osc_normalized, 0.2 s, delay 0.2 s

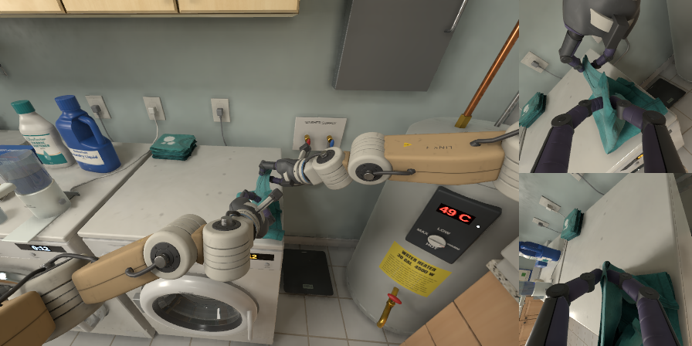R 609 -47 125, 65 54 -53, -3 -68 -73, 0, tips 0 -10 145, 0 6 144. L 493 -26 126, 85 -25 -46, -49 -68 -55, 0, tips 0 10 144, 0 -6 144. Base. Head -3 36. Camera 114 -5 491, 81 -4 -59, -5 -100 0

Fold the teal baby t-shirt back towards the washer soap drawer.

[0.018, 0.134, 0.047, -0.073, 0.020, 0.015, 1.00, 0.000, 0.000, 0.000, 0.000, 0.000, 0.000, 0.017, 0.133, 0.043, -0.148, 0.049, 0.065, 1.00, 0.000, 0.000, 0.000, 0.000, 0.000, 0.000, 0.000, 0.000, 0.000, 0.000, 0.000]
